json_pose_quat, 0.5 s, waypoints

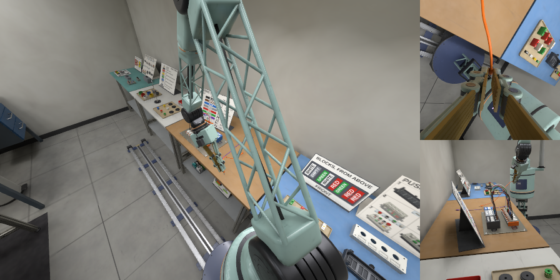R 467 -33 203, -59 -27 -76, -51 -60 61, 8. Base. Head -20 44. Camera 56 183 861, 68 -25 -70, -34 -94 0
{"arm": {"position": [0.467, -0.033, 0.203], "rotation": [0.255, 0.864, -0.366, -0.232], "gripper": 0.008}, "base": [0.000, 0.000, 0.000], "head": [-0.351, 0.769]}

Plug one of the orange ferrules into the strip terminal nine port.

{"arm": {"position": [0.648, -0.039, 0.171], "rotation": [0.262, 0.850, -0.452, 0.067], "gripper": 0.005}}
